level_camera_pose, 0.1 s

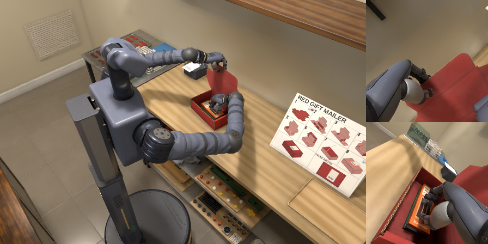R 127 1115 1222, -11 98 17, -52 -20 83, 22, tips 15 28 124, 23 66 126, 6 66 125, -10 40 66, -22 39 60. L 166 914 1317, 39 91 16, -84 42 -35, 4, tips 15 -36 124, 24 -55 126, 6 -54 125, -10 -40 65, -21 -40 58. Base. Camera 1975, -3 70 71, 100 5 0
R532779555489598517448480583022t500500500i500500500m500500500r500500500l500500500 L542728579539591516416542465004t500500500i500500500m500500500r500500500l500500500 B500500500

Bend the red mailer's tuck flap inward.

R532780556489598517448479583028t499494501r500500499l500500499 L542729579545587518419548467003t500499499i500501500
